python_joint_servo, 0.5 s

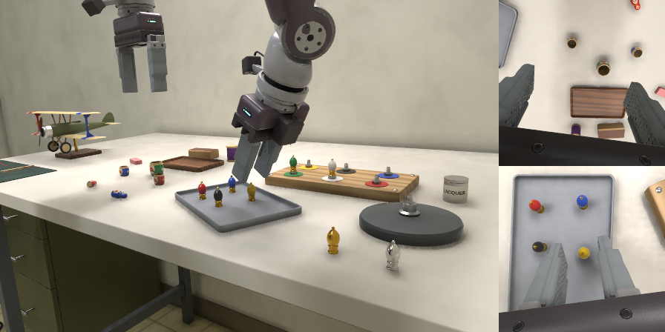R joints -8 41 36 69 52 38 59, 513 -14 55, 5 50 -87, 100 -9 1, 34. L joints 6 20 30 81 0 49 -6, 484 234 189, 0 0 -100, 0 100 0, 94. Torso joints 694. Camera 103 -427 188, 68 70 -21, 71 -71 -4
right.servo_j([-0.144, 0.721, 0.631, 1.208, 0.914, 0.659, 1.036])
right.gripper.move(0.034)
left.servo_j([0.106, 0.343, 0.524, 1.411, 0.000, 0.863, -0.106])
left.gripper.move(0.094)
torso.move(0.694)

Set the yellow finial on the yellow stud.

right.servo_j([-0.145, 0.788, 0.660, 1.156, 0.974, 0.634, 0.965])
right.gripper.move(0.028)
